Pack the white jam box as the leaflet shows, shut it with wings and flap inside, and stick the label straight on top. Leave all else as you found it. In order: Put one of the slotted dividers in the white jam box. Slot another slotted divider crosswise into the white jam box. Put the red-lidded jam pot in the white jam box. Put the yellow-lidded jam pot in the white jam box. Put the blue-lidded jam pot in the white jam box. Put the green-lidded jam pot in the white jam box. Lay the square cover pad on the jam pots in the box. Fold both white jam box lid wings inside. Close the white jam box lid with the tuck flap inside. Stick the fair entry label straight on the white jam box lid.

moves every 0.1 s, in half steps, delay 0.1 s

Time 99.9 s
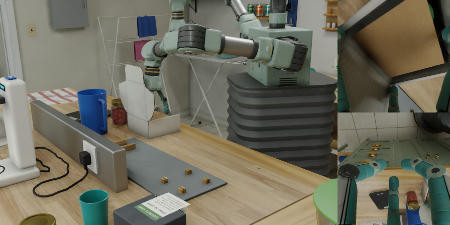C516 R511556727500600500506500400028t500478646i519511646m481511646e575482756 L478604622489599491581514557142t500586644i575457644m425457644e520528569

hold
hold
Lt500504498
R504504504500498504500t500504500i497498500m503498500 L506490498
R506526530496490514500 L516458498502496500500
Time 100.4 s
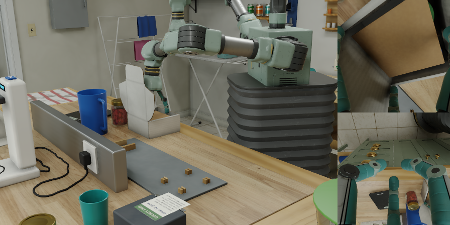C516 R511556727500600500506500400028t500478646i519511646m481511646e575482756 L478604622489599491581514557142t500587644i575457644m425457644e520528569

R509552558492482524500t500504500i496498500m504498500 L528428494504490502500t500496502i493504502m505503502e512466480
R509566572488476532500t500504500i496498500m504498500 L540422487508480506500t500485504i487507502m511506502
R507566572488474534500t500504500i496498500m504498500 L550438477510472508500i489506502m510506502
R501560560488472534500t500504500i496498500m504498500 L554460465512466508500i490505500m510505501
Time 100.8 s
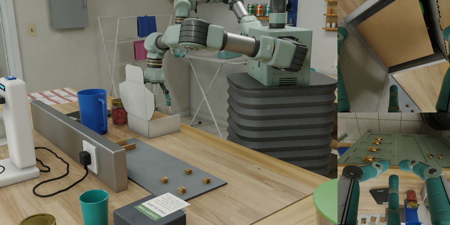C516 R511564736488599495516497401019t500483646i515509646m485509646e582492767 L481595621488599493577514562142t500583645i569461646m430459646e523523565

R495554548490472532500t500504500i496498500m504498500 L557472457514462510500i490506500m511506500
R489548538492472532500t500504500i496498500m504498500 L559478453516460510500t500499500i490506500m511506500
R488542530494472532500t500504500i496497500m504497500 L561480453516458510500t500492500i490506500m510506500
R486536522494472532500t500504500i496497500m504497500 L561478455516458510500t500490500i491505500m510506500
